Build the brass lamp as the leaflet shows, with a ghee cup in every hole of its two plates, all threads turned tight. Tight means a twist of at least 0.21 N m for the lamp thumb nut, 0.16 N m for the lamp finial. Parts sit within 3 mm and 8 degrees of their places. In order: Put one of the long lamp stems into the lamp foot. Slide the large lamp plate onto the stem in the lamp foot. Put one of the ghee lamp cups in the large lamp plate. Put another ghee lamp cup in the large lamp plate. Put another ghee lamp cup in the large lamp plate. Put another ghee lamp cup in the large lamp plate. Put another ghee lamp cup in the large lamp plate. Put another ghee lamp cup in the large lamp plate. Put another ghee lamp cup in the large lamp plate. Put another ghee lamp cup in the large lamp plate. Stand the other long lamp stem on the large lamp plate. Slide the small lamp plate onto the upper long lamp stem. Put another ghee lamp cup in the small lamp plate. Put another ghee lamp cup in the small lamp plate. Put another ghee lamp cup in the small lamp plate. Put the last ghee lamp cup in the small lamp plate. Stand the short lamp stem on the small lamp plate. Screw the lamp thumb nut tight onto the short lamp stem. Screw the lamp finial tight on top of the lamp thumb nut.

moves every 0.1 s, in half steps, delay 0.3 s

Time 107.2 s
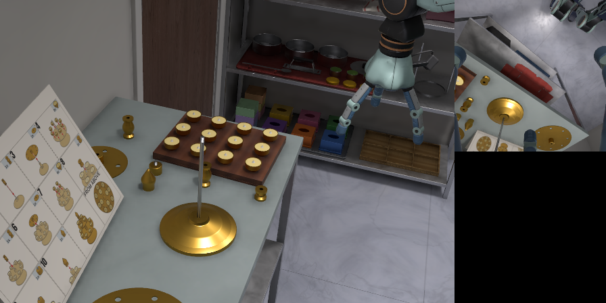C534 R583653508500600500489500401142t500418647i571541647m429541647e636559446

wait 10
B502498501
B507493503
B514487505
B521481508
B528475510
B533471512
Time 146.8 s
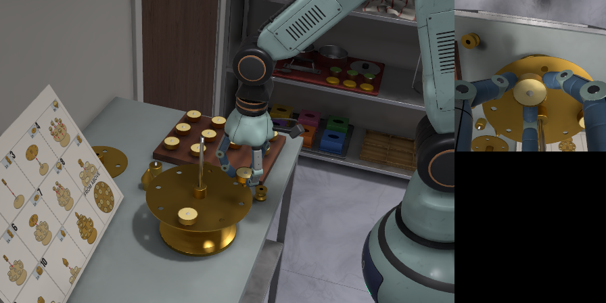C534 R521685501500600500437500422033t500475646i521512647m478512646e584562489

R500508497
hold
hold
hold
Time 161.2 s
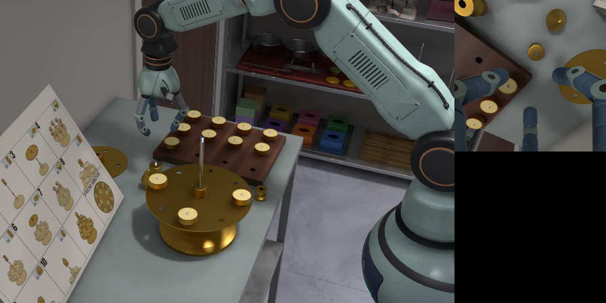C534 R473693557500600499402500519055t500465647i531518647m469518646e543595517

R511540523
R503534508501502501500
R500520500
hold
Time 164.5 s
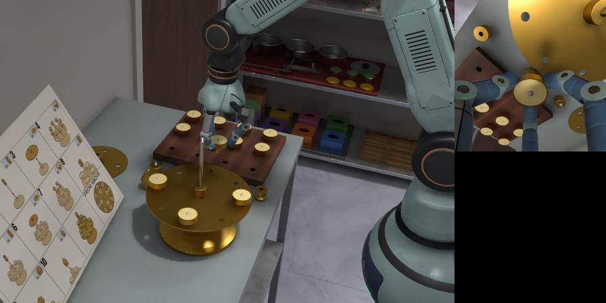C534 R509683526499600501400499500033t500476646i521512646m478513646e572567497

R509526487
R503520497
R500506500499500499500
hold
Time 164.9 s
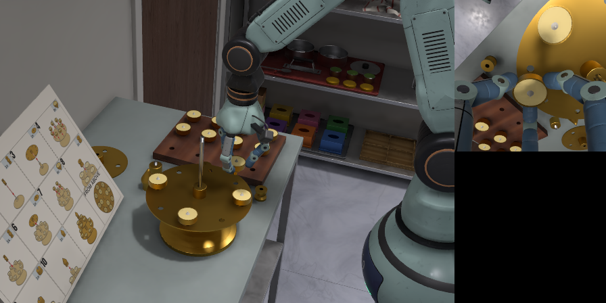C534 R517686514499600501400500495033t500476646i521512646m478513646e578565493

hold
hold
R500502500
R499504501
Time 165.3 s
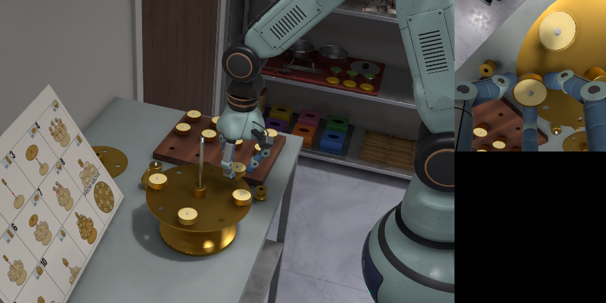C534 R518689514500600500400500494033t500476646i521512646m478513646e576565493

R499506501
R500508500
R501510499
R500512500
R500512500
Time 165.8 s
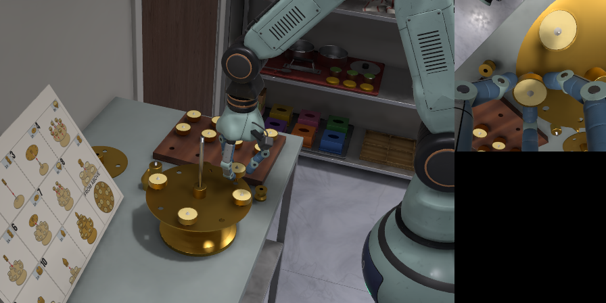C534 R517690514500600500400500494033t500476646i521512646m478513646e575566493

R500510500
R500510500
R500510500
hold
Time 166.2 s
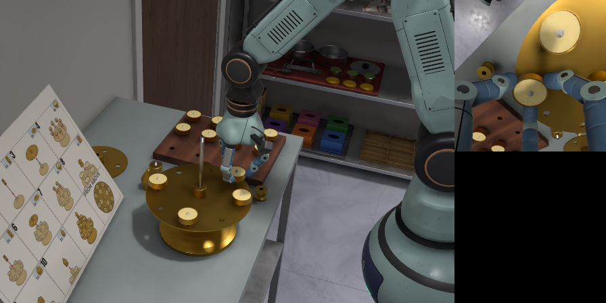C534 R518692514500600500400500495033t500476646i521512646m478513646e574566494

hold
hold
R500498500t500505498i494497498m506497498
R500496500t500500499i499500500m501500500
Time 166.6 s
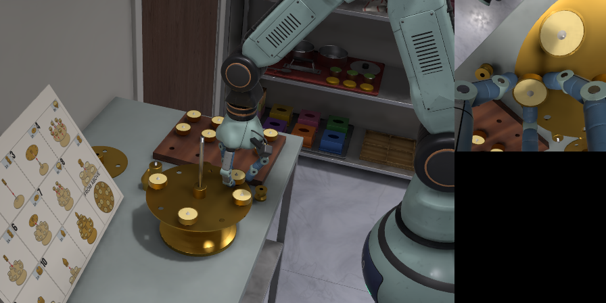C534 R518694514500600500400500494033t500476646i521512646m478513646e572567494

R500496500t500498500i502501500m498501500
R500492500t500496500i503502500m496502500
R500476500t500490500i508505499m492505499
R499462501i508504500m493504500
R501460508i506503500m496503500
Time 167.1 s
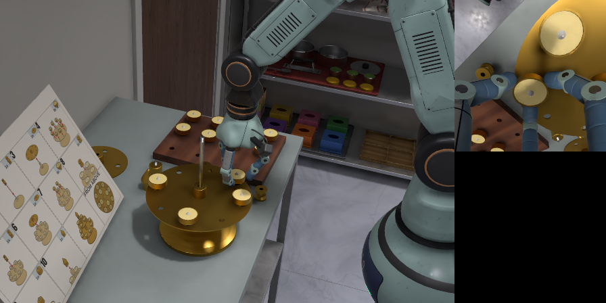C534 R518693514500600500400500494037t500474646i523513647m476513647e573567494

R501466520
R500482548
R500502575
R503518593
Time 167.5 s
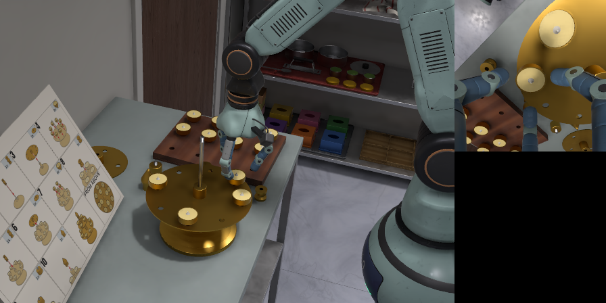C534 R518687514500600500400500494054t500465646i530517646m469518646e577565493

R502526600
R502532603
R502534603
R502536603501500501500
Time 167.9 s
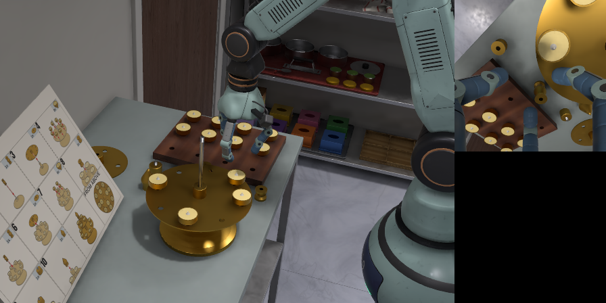C534 R518687532500600500400500494055t500464646i531518647m470518646e573567501

R503536602
R503536599
R503538591
R501536571
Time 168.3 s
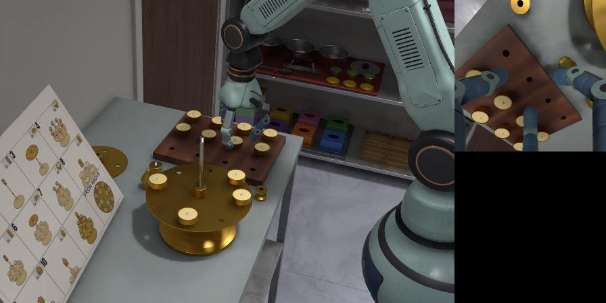C534 R518693551500600499400500494055t500464646i531518647m470518646e567573510

R500534554
R500534530
R499532510
R500518500
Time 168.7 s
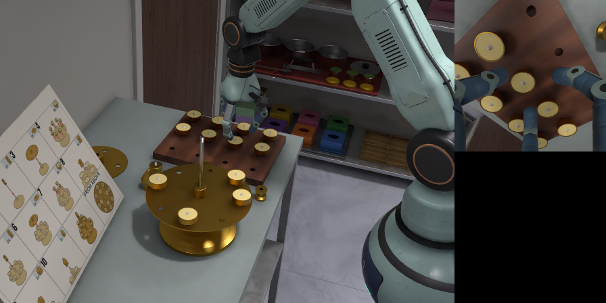C534 R518701571500600499400500494055t500464646i531518647m470518646e562581523

hold
hold
hold
R500514500t500504500i496498500m503498500
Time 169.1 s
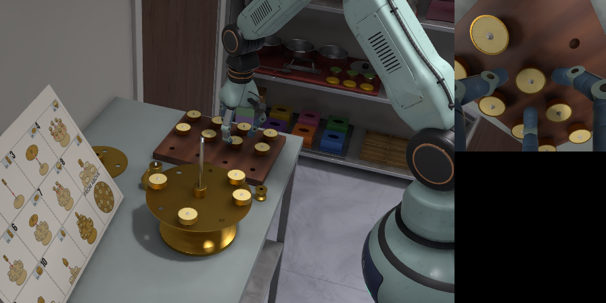C534 R518707575500600500400500494055t500464646i531518647m470518646e560585527

R500526500
R500526500t500504500i496498500m503498500
R500518500t500504500i496498500m503498500
R500510500t500504500i496498500m503498500
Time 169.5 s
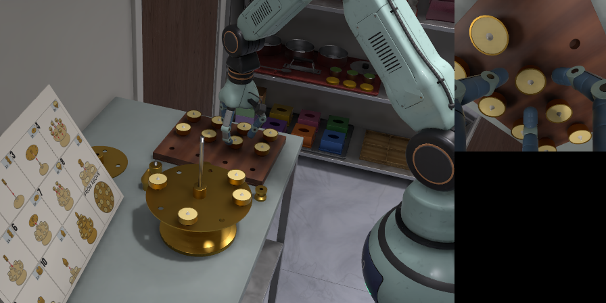C534 R518708575500600500400500494054t500465646i530517647m470518646e560585527

R499506499t500504500i496498500m503498500
Rt500504500i496498500m503498500
Rt500504500i496497500m503498500
Rt500504500i496497500m503498500
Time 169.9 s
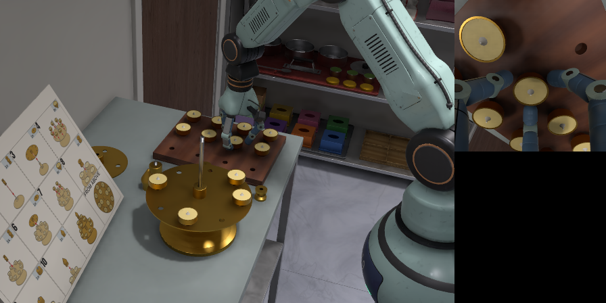C534 R518712575500600500400500494043t500471646i525515647m474515646e558588529

Rt500499500i500499500m501500500
R500498500t500503499i495497498m504498499
R501480501t500507497i490494495m509495496
R500460500t500511496i487493494m512493495
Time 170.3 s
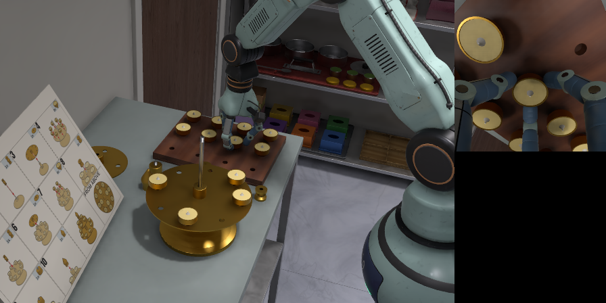C534 R518713574500600500400500494036t500474647i522513647m477514647e558588529

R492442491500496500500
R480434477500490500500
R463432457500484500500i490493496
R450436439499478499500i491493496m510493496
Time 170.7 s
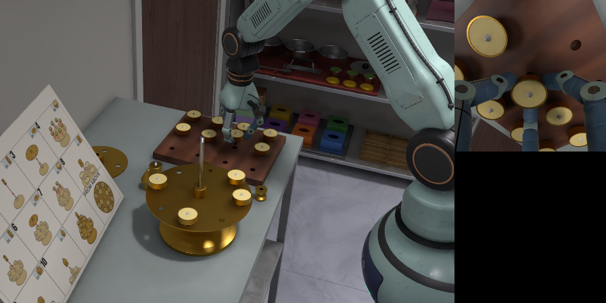C534 R517705574500600500400500493033t500475646i520512646m478513646e561584526

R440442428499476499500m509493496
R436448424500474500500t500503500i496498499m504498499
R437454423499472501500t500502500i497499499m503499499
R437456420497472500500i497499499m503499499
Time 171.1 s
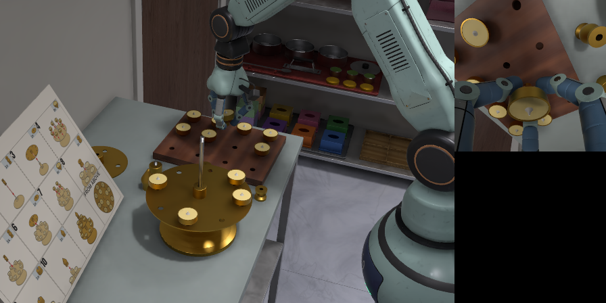C534 R507691561500600500402500478014t500483643i512506642m487508643e562578516

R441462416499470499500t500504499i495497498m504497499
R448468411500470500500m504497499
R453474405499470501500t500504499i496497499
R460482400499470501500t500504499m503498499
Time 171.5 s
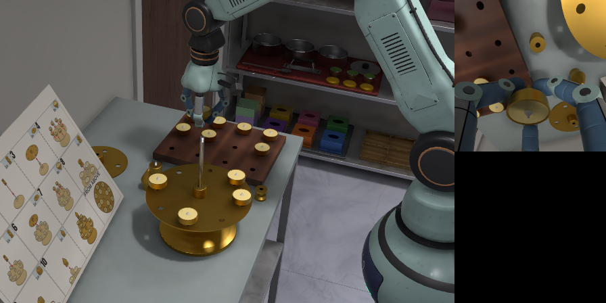C534 R496683546500600500408500461011t500484643i510506642m488507642e561576509

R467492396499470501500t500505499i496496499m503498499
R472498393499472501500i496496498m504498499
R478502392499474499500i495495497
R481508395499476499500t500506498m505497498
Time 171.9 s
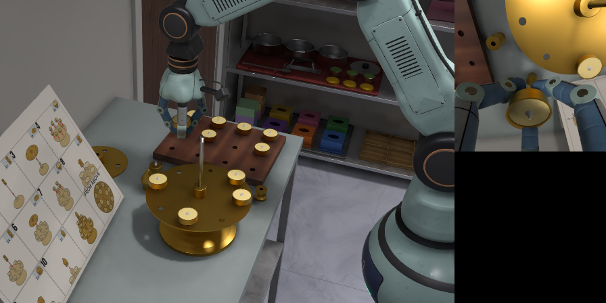C534 R486678522500600501421500439007t500486644i508505643m490506643e560575498

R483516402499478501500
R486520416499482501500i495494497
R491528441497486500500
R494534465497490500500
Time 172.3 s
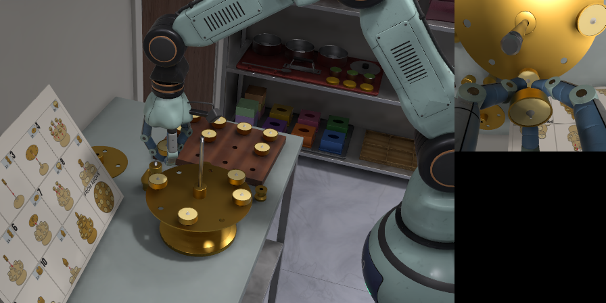C534 R482679501500600501432500426006t500487644i508505643m491506643e558575492

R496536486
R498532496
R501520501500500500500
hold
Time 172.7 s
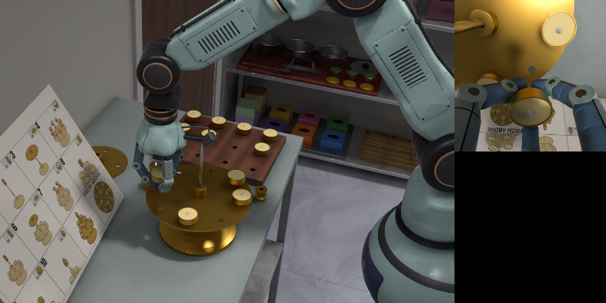C534 R480685490500600500440500420006t500487644i508505643m491506643e555577488

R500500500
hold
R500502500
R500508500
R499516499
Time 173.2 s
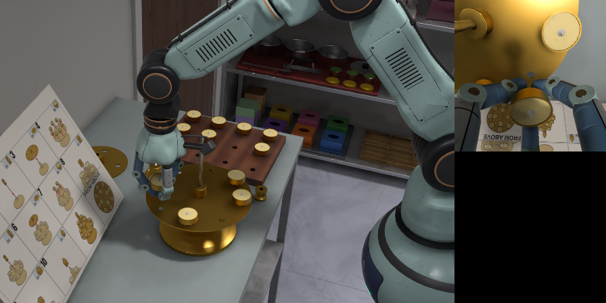C534 R480689490500600500440500420006t500487644i508505643m491506643e553578488

R500520497
R500522497i495493496
R499520499
R500518500
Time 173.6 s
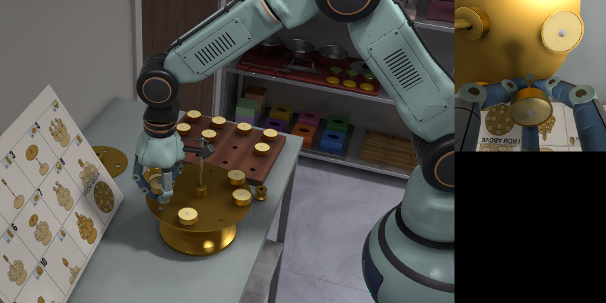C534 R480691490500600500440500420006t500487644i508505643m491506643e552579488

hold
hold
R500500500
hold
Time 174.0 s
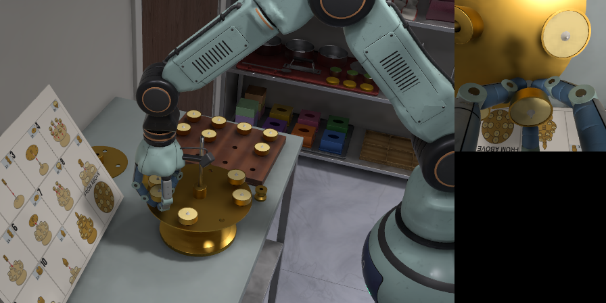C534 R480695489500600500440500420006t500487645i508505643m491506643e550581487

Rt500504498i496495497m503498498
Rt500501499i499498499m501499499
Rt500499500i501501500m499501500
Rt500497500i503502500m497502500
Rt500495500i504502500m496503500
Rt500491501i510505502m491505502
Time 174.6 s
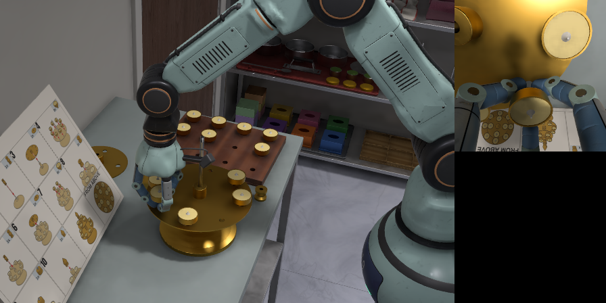C534 R480695489500600500440500420007t500486645i509505644m491506643e550581488

Ri509505502m491504502
Rt500495501i507504502m493503502
Rt500497501i504503501m496502502
Rt500499501
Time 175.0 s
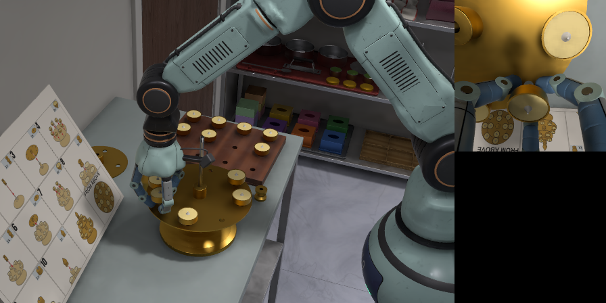C534 R480695489500600500440500420022t500479645i516509645m484510644e550581488

hold
hold
R501500501
hold
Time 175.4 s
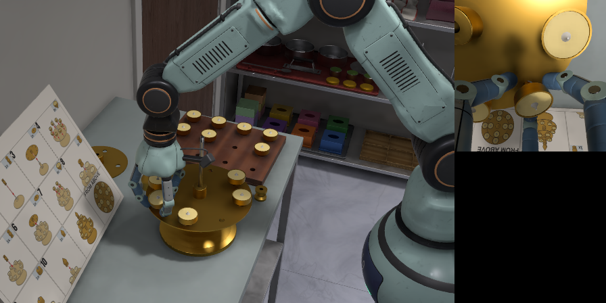C534 R480695489500600500440500420033t500475647i521512646m479512647e550581488

R502500504
R502500504
R502500504
hold
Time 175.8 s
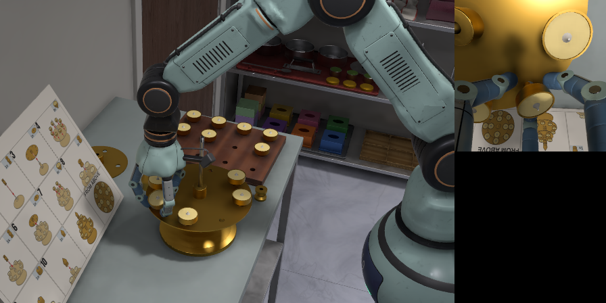C534 R480695490500600500440500420033t500475647i521512646m479512647e550581488

R501500501
hold
R499500499
hold
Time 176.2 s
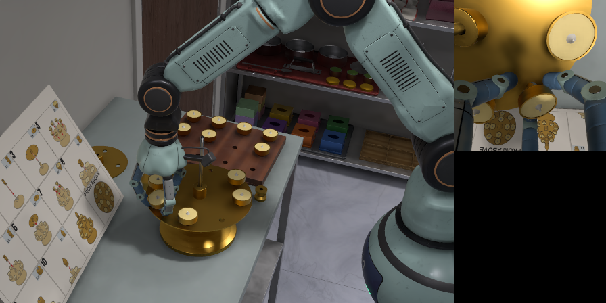C534 R481696490500600500440500420033t500475647i521512646m479512647e550581488

R500500497
R500500497
R499500499
Ri500500501
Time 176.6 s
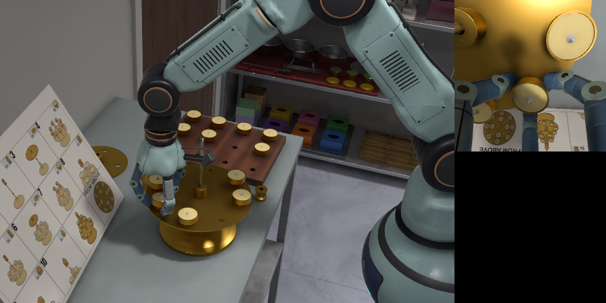C534 R481696490500600500440500420033t500475647i521513646m478512647e550581488

hold
hold
hold
Rt500488499i510505499m490506499
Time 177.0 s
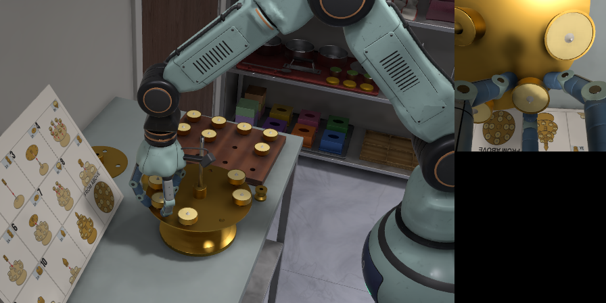C534 R480696490500600500440500420034t500475647i522513647m479512647e550581488

Rt500486499i512506499m488507499
Rt500490500m491505500
Rt500498500i503502500m497502500
hold
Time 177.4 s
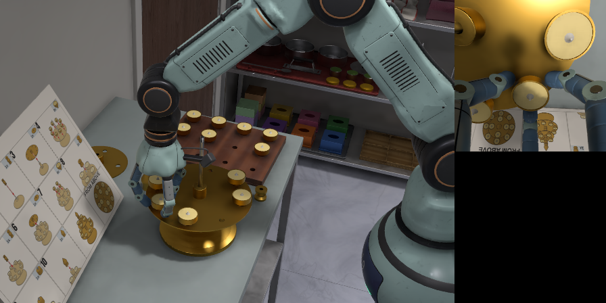C534 R480696490500600500440500420044t500469646i526515647m474515646e550581488

Rt500502500
R500498500
Rm501499500
R500496500i499500500
R500492500
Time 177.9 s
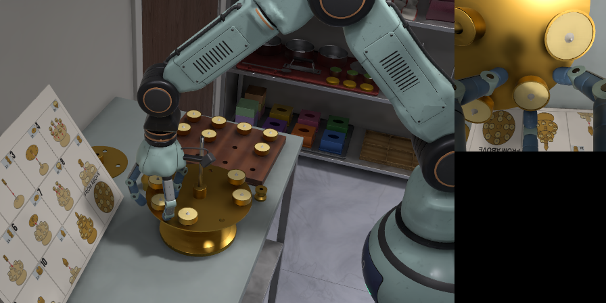C534 R480696490500600500440500420056t500464646i532518646m469518646e550581488

R500480500
R500464500
R502446507500502500500
R504434520500508500500
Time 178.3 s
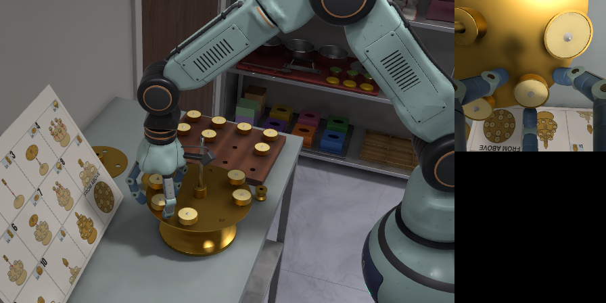C534 R480694490500600500440500420055t500465646i531518646m469518646e551580488

R507436544500514500500
R510448576500518500500
R513468600501522499500
R514484611501524499500
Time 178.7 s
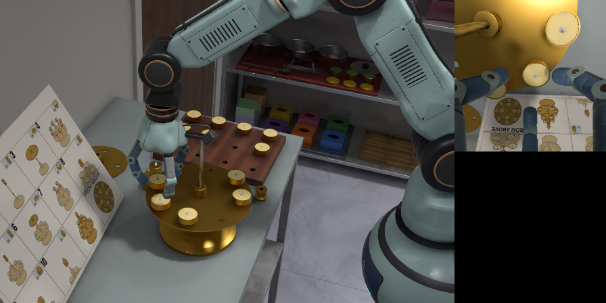C534 R481682493499600500437499423055t500465646i531518646m469518646e556576488

R515496615500526500500
R520502614500526500500
R528506610501528499500
R539512607501530499500
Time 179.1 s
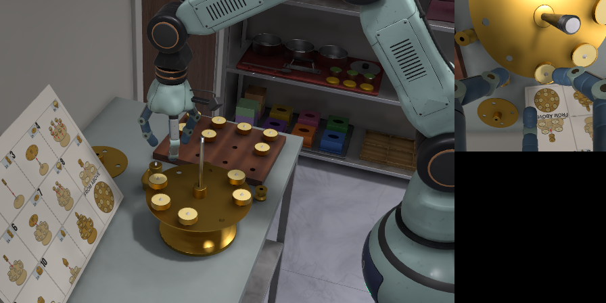C534 R483676515499600500424499434055t500465646i531518646m469518646e559574495

R553522597501530501500
R568532587501528501500
R579538573501528499500
R587544561501528499500
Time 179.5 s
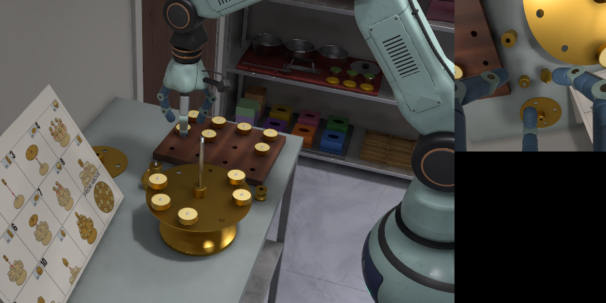C534 R492679541499600499411499455054t500465646i531518646m469518646e561576506

R591548551503528500500
R594550548503526500500
R592548547501524499500
R591550546501522499500
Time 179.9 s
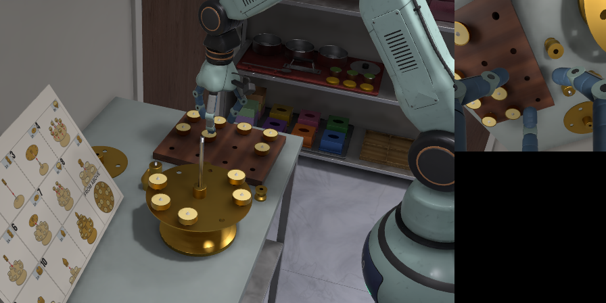C534 R508687555499600499404499472054t500465646i531518646m469518646e564575511

R580550539501518499500
R563546532500514500500
R541540520500508500500
R517536507
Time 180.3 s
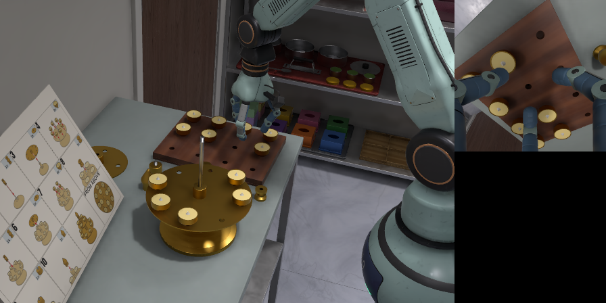C534 R527698565499600500401499489054t500465646i531518646m469517646e568574517

R503526503
R499512501
hold
hold
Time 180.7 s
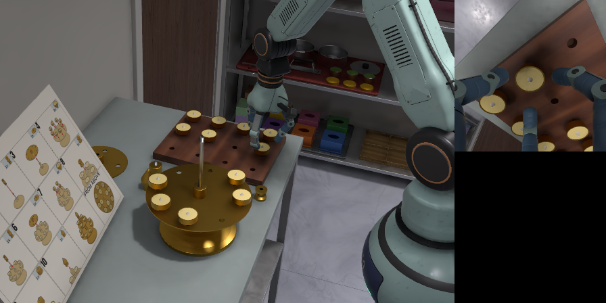C534 R535706569499600500400499494054t500465646i531518646m469518646e568577523

R501512499t500505500i495497500m505498500
R501524499t500501500i498499500m502499500
R500524500t500505499i494496499m506496499
R500518500t500504500i496497500m503498500
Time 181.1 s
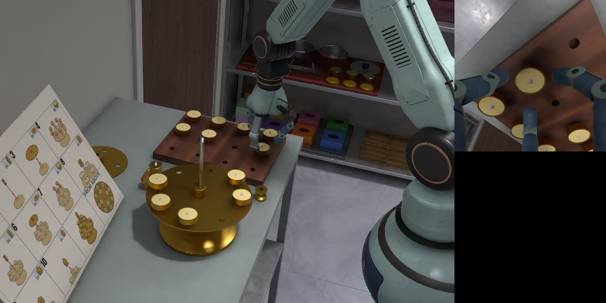C534 R534707569499600500400499494054t500465646i531518646m470517646e568578523

R501512499m503498500
R500506500t500503501i497498501m503499501
Ri499500500m501500500
Rt500504499i495497499m505497499
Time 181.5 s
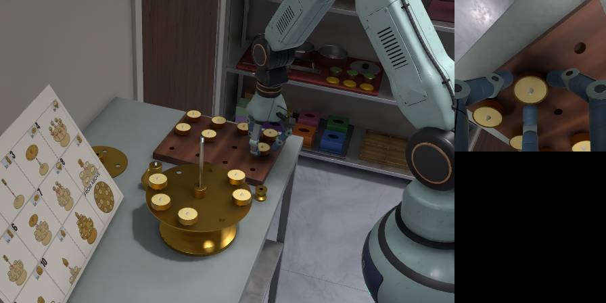C534 R535712569499600500400499494042t500471646i525514646m475514646e566580525

Rt500502500i498499500m502499500
Rt500503499i495497499m504497499
R500498500t500507498i491495497m508495497
R500482500t500508497i489494495m510494496
R497462497i491495496m510495496
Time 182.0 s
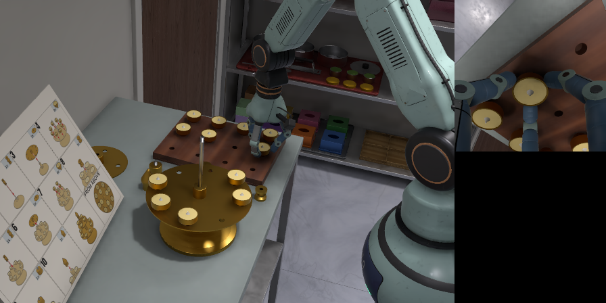C534 R535712569499600500400499494036t500474646i523513647m477513646e566581526

R486448485500496500500m509496496
R471442472500490500500t500506498i493495497
R456438456500480500500m508496497
R443436444499474499500i492496497
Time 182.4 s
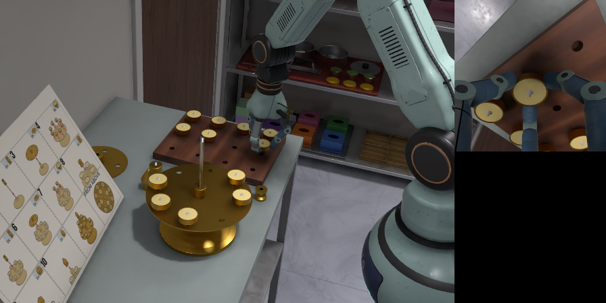C534 R534708569499600500400499494034t500475646i521512646m478512646e567578524

R434440436499470499500t500505498m507496498
R431444433500468500500
R428452431500466500500
R426462426499466501500
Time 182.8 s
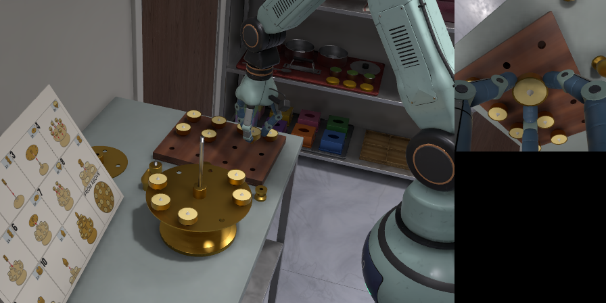C534 R526695559499600500402499481034t500475646i522512646m478513646e570573514

R422476425499466501500
R422488425497466500500
R423500424497470500500
R425508428499472501500
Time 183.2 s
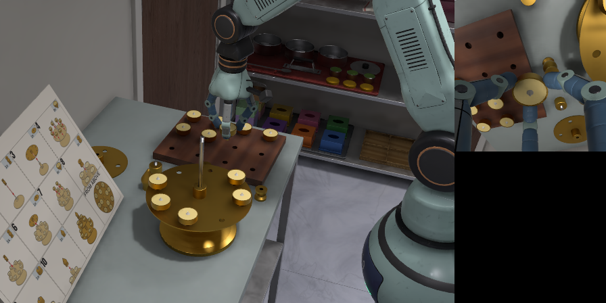C534 R510684544499600501410500457034t500475646i522512646m478513646e569570505

R438514440499478501500
R452516452499486501500
R471522472
R490528491500498500500
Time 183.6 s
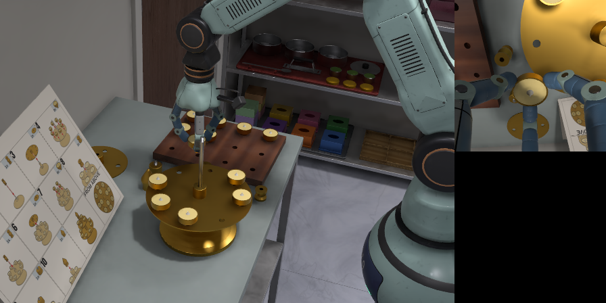C534 R494684527500600500422500437034t500475646i522512646m478513646e562574500

R499518499
R500506500
R500500500499500501500
hold
